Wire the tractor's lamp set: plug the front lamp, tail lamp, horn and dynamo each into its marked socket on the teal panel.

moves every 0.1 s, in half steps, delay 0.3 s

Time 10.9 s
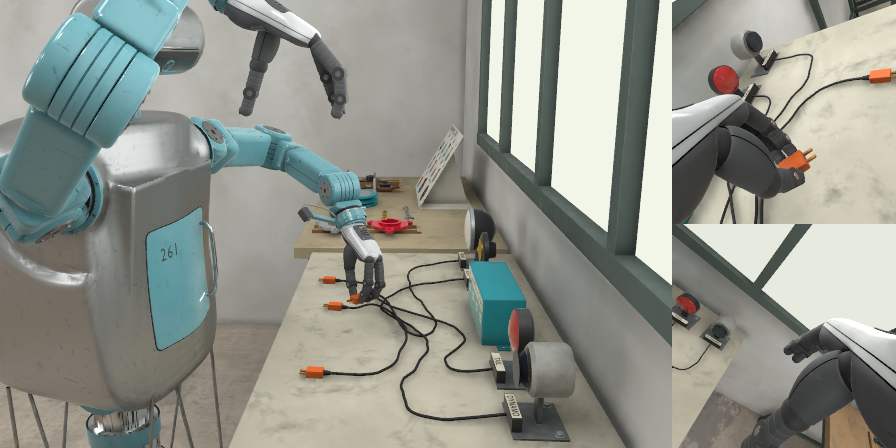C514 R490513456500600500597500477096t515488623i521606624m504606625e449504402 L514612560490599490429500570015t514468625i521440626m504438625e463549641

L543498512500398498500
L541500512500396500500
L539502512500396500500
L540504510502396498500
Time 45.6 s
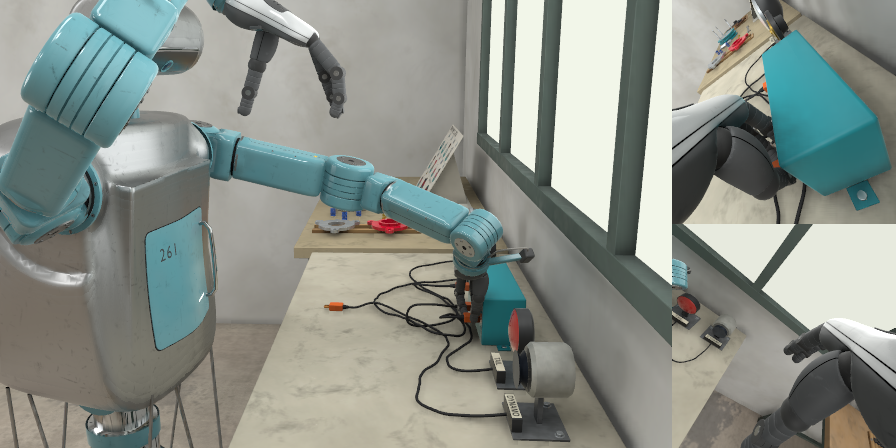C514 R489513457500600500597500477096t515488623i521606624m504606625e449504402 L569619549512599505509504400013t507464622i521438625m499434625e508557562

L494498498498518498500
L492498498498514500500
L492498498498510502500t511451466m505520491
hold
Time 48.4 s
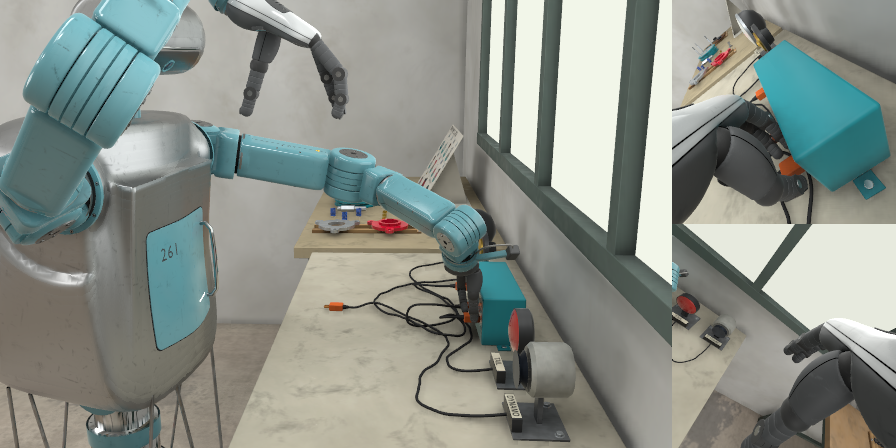C514 R490513456500600500597500477096t515488623i521606624m504606625e449504402 L567618549514599502494503400033t514476624i522427625m503428625e509555573

L457466528500584500500e472464623
L452478532500594502500e456466630
L448486534500598502500e438474633
L446492538500600502500e420486630
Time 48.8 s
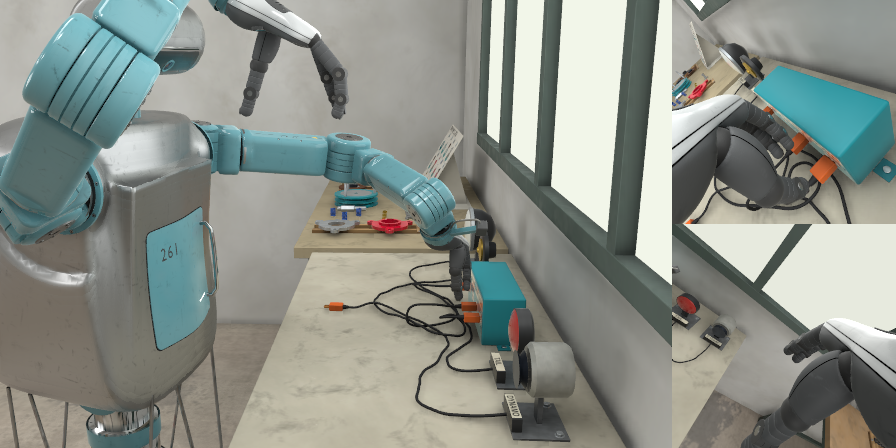C514 R490513456500600500597500477096t515488623i521606624m504606625e449504402 L562607551514599498467502406036t515479624i521428625m504428625e508549589

L444496541500598502500e402490628
L442500545498598502500e391490613
L442502547498596504500
L448504544500588504500
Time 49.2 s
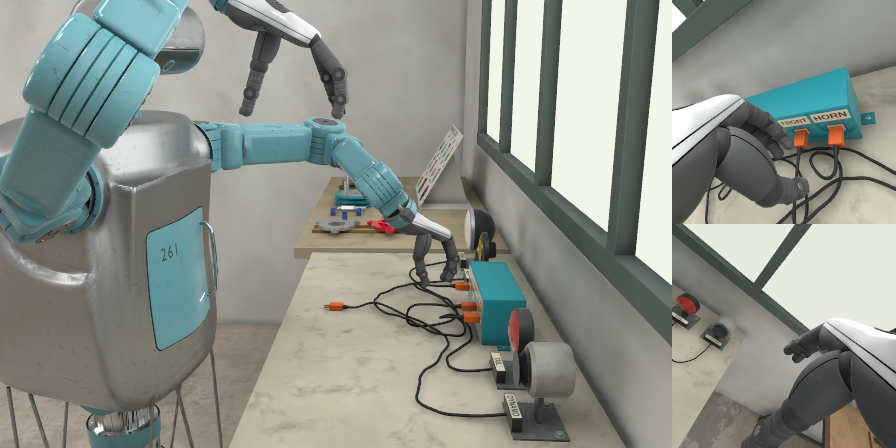C514 R490513456500600500597500477096t515488623i521606624m504606625e449504402 L550603559508599489409502458036t515479624i521428625m504428625e496543617

L454506542500580502500
L456508540500574502500
L456510540500570502500
L458510540500570500500
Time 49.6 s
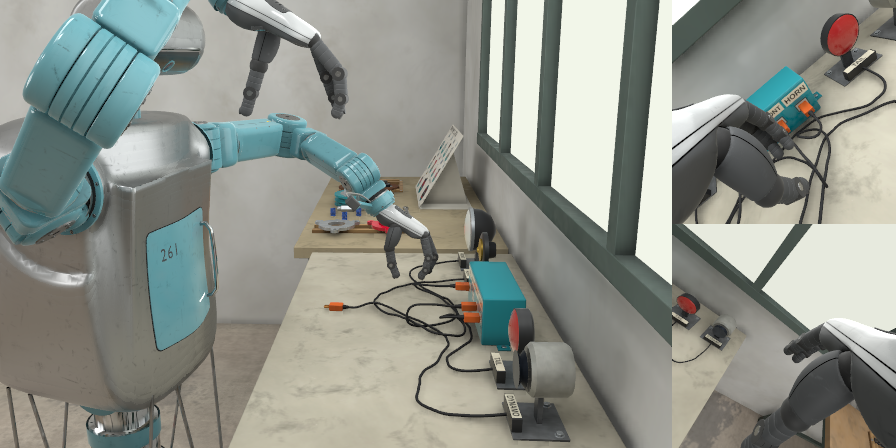C514 R490513456500600500597500477096t515488623i521606624m504606625e449504402 L537604569498599487403501523036t515479624i521428625m504428625e473542637

L456512540500572500500
L452514540500574502500
L448516540500578502500
L442520541500584502500
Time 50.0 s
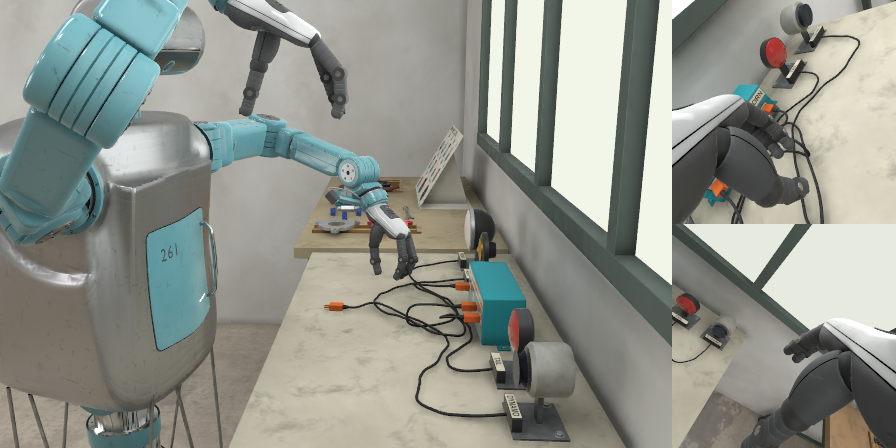C514 R490513456500600500597500477096t515488623i521606624m504606625e449504402 L528606577492599490426500568036t515479624i521428625m504428625e461542642

L440524541500586500500
L444526531500578500500
L453524522502564502500
L467520513502546502500
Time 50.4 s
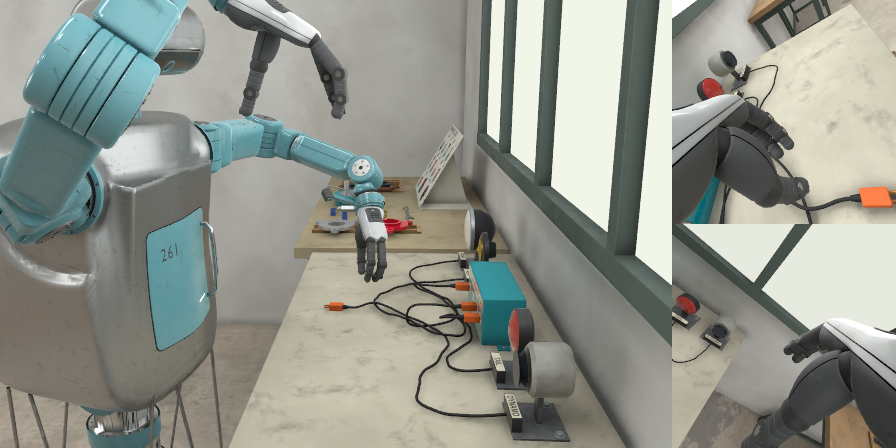C514 R490513456500600500597500477096t515488623i521606624m504606625e449504402 L516610586487599497475500597036t515479624i521428625m504428625e459542643

L480514507502530502500
hold
L496502500500504500500
hold
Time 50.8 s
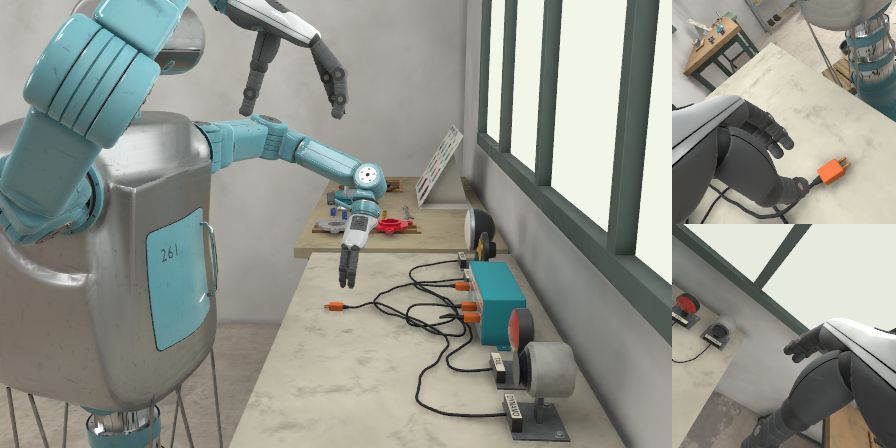C514 R490513456500600500597500477096t515488623i521606624m504606625e449504402 L508614591487599502516500599036t515479624i521428625m504428625e461543642

L500500500
L500502502
L492512504500498500500
L484524505500496500500
L480536505500494500500
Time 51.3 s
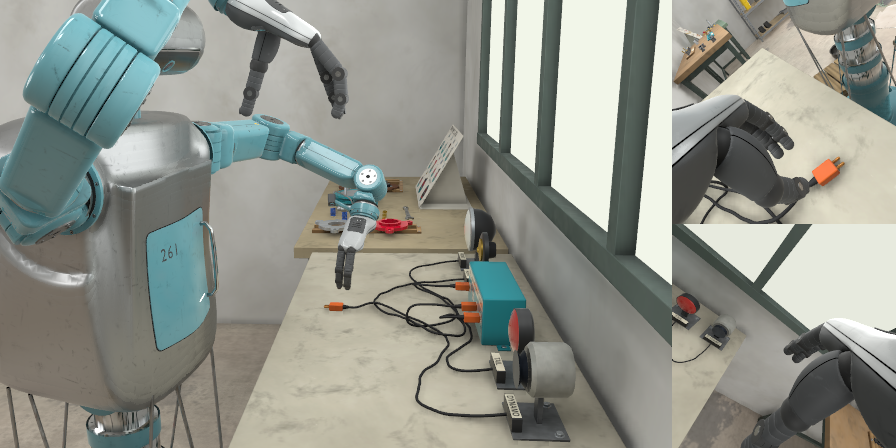C514 R490513456500600500597500477096t515488623i521606624m504606625e449504402 L507615591487599503519500598036t515479624i521428625m504428625e462543642

L480546505502494500500t501499500
L488546503t501493499i499504499m500502500
L494538502500498500500t500497500i500502500
L498528500t500497500i500502500m500501500
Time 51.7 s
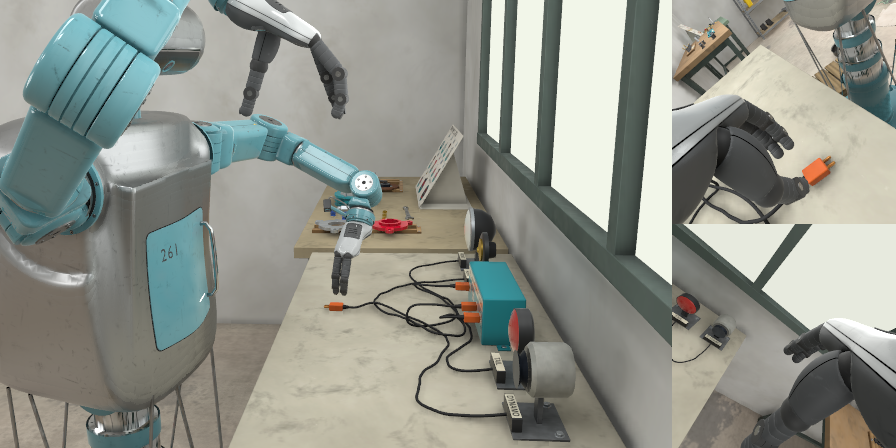C514 R490513456500600500597500477096t515488623i521606624m504606625e449504402 L504619592486599502517500599036t515479624i521428625m504428625e460544643

L500518500t501490498i500506499m500503499
L500508500t500499500i500501500m500501500
Lt500492498i500505499m500504499
L500500500t499505501i500497501m500499501
